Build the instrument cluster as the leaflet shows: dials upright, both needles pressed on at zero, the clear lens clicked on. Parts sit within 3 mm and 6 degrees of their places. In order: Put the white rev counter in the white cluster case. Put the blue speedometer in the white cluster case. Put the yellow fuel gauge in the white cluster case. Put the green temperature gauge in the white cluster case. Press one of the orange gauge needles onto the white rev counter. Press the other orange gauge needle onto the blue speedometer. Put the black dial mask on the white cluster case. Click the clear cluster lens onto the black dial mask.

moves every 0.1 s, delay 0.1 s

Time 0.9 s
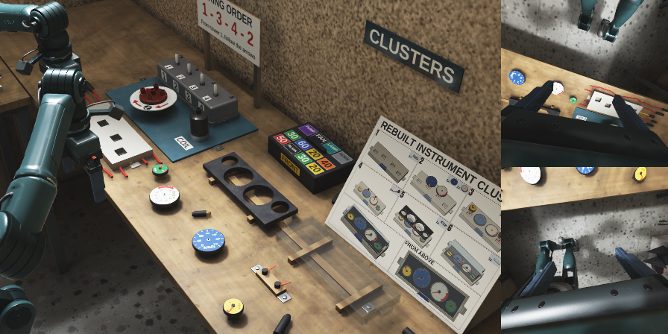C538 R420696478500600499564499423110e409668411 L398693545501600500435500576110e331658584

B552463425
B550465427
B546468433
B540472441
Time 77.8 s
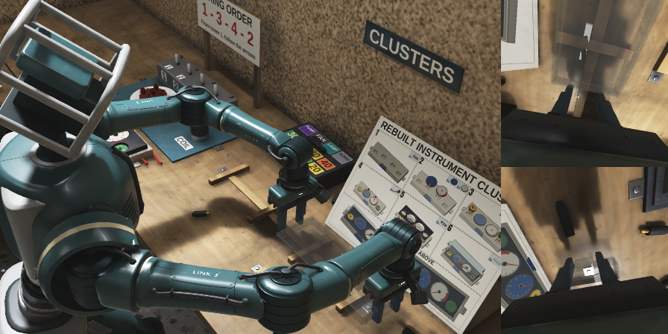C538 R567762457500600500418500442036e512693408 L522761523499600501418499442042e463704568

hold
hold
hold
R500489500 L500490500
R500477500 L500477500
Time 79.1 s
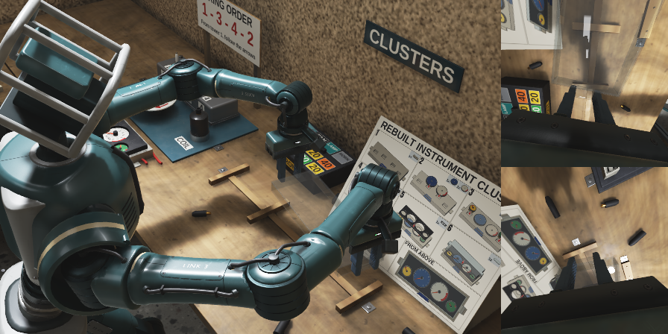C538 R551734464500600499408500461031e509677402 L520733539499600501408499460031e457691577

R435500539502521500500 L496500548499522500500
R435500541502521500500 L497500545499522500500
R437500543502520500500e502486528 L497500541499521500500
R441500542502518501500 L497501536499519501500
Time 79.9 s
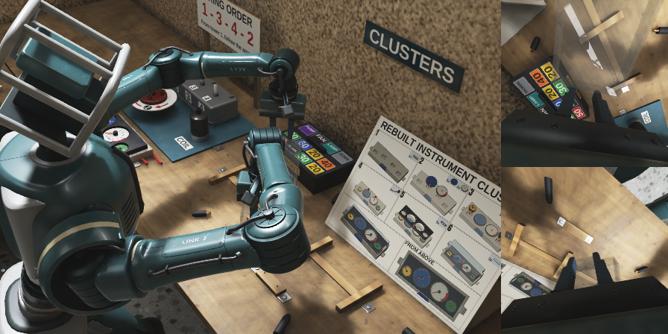C538 R503734492500600499401500516031e509669418 L517732573500600501401500515031e445691590

hold
hold
B500501501
B500502506
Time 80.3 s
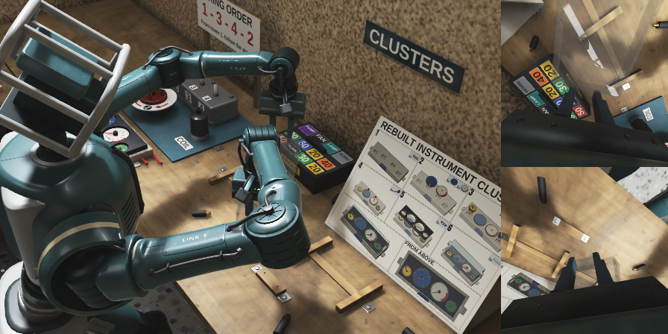C538 R502734493499600499402500518031e509669419 L517732574499600502401499517031e445690590

B499505516
B499509528
L500501498498499500500 B499514539
B498517549
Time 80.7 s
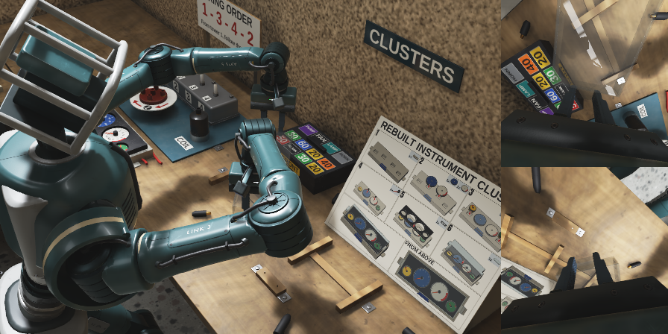C538 R499734501499600499401500512031e510669426 L509732583499600502401499511031e439690593

B498520558
B497522566
B497524572
B496525576
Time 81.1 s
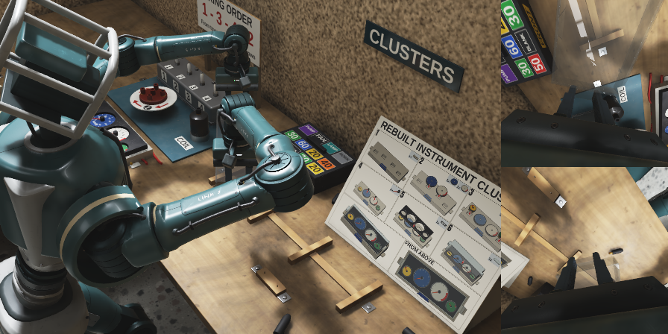C538 R488734526500600499400500494031e512669452 L483732608499600501400499493031e414690605

B496526578
B496527580
B496526579
B496525576
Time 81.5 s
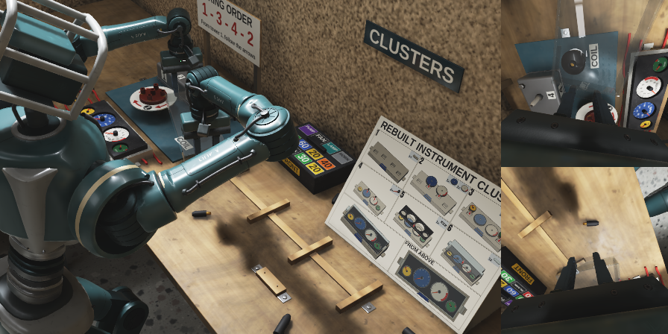C538 R467734554500600499404500471031e508669487 L443732633499600501405499470031e377690613

B497524571
B498522564
R500500502 B498519557
B498516548
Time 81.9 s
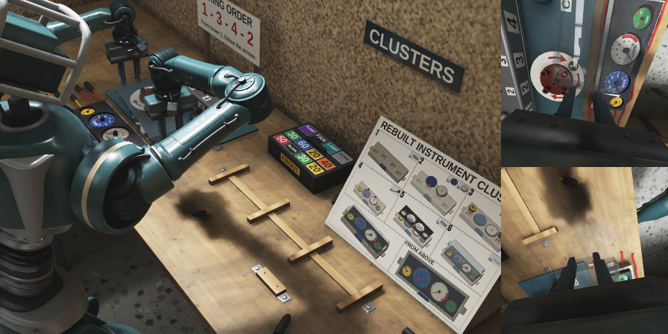C538 R443734574500600499412500452031e497669518 L404732646499600501413499451031e342690613

B498513538
B499509528
B500505516
hold
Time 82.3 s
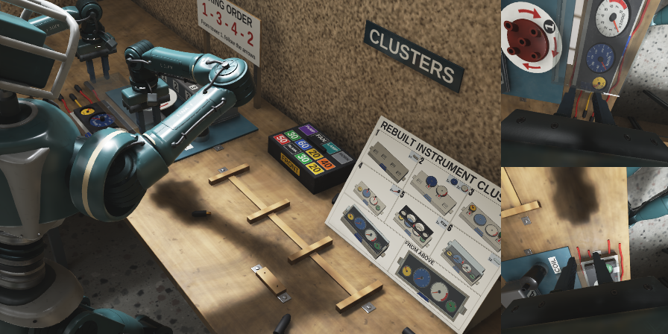C538 R430734582501600499418500443031e488669534 L383732649499600501419500442031e323690610

hold
hold
hold
hold
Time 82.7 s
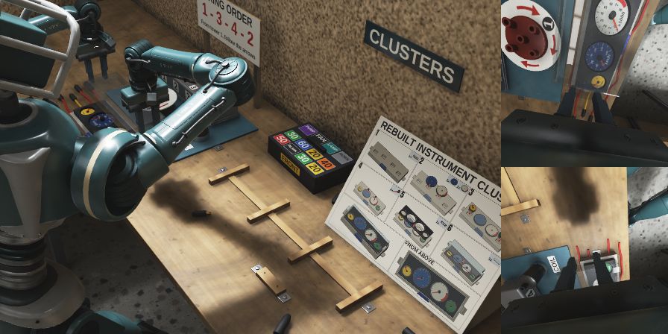C538 R430734582500600499418500443031e488669535 L383732649499600501419499442031e322690609

R495505503500500500500 L495505503500500500500
R488511506 L489511506
R481520511 L481520511
R476525515 L476525515
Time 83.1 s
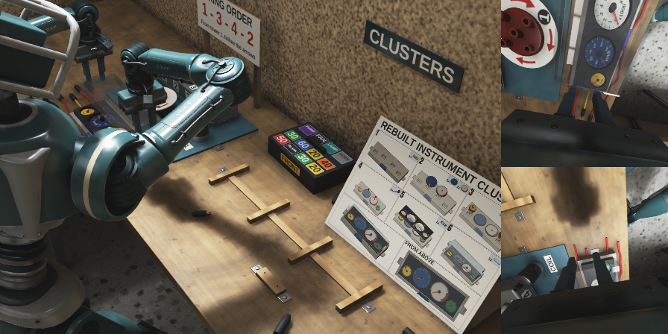C538 R427737584500600499418500443031e486670537 L380735651499600501418499442031e320691609

R474527515500500500500 L474526515
R476526514 L476524514500500500500
R485522509 L484520509
R494516504 L493515504
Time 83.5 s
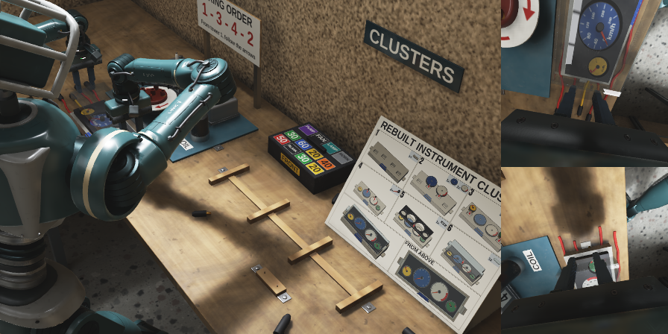C538 R416748589500600499418500443031e477675547 L369746657498600501418499442031e314696608

R499509501 L498509500
R500504500 L499503500
hold
hold
